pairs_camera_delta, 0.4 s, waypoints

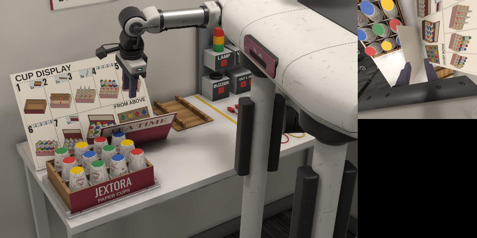R -145 -86 1518, -10 77 63, -47 -60 65, 34. Base. Camera 869, -1 -88 -47

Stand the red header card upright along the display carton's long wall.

position x=-4 y=+75 z=-34 rotation rx=+18.9 ry=-0.3 rz=+10.8 | base forward=+0 left=+0 turn_left=+0.0
